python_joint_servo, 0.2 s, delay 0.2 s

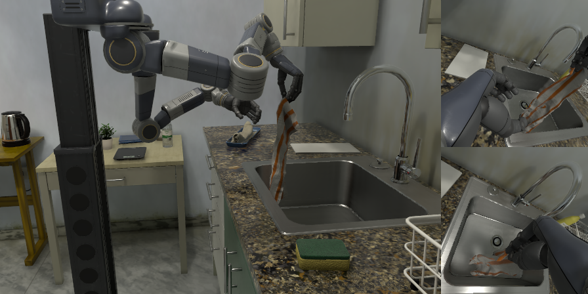R joints 10 80 -65 83 42 -109 73, 546 -43 1164, -10 0 -100, 94 -33 -10, 0, tips 13 42 124, 21 49 125, 2 52 127, -13 47 122, -28 49 109. L joints 72 7 -51 108 67 -76 14, 461 143 1076, 8 -90 -42, -100 -8 0, 44, tips 15 -17 124, 21 -76 125, 4 -76 125, -13 -76 121, -28 -78 109. Torso joints 700. Base. Camera 190 -1165 1334, 12 95 -27, 99 -13 -1
right.servo_j([0.183, 1.390, -1.126, 1.456, 0.730, -1.910, 1.280])
right.gripper.move(0.000)
right.move_thumb(0.013, 0.042, 0.124)
right.move_index(0.021, 0.049, 0.125)
right.move_middle(0.002, 0.052, 0.127)
right.move_ring(-0.013, 0.047, 0.122)
right.move_little(-0.028, 0.049, 0.109)
left.servo_j([1.265, 0.117, -0.889, 1.878, 1.178, -1.322, 0.240])
left.gripper.move(0.044)
left.move_thumb(0.015, -0.017, 0.124)
left.move_index(0.021, -0.076, 0.125)
left.move_middle(0.004, -0.076, 0.125)
left.move_ring(-0.013, -0.076, 0.121)
left.move_little(-0.028, -0.078, 0.109)
torso.move(0.700)
base.move(0.000, 0.000, 0.000)

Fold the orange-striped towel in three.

right.servo_j([0.246, 1.660, -1.235, 1.537, 0.937, -1.858, 1.271])
right.move_thumb(0.019, 0.076, 0.106)
right.move_index(0.019, 0.030, 0.116)
right.move_middle(0.005, 0.039, 0.119)
left.servo_j([1.293, 0.020, -0.916, 1.848, 1.160, -1.280, 0.168])
left.move_ring(-0.013, -0.077, 0.121)
torso.move(0.701)
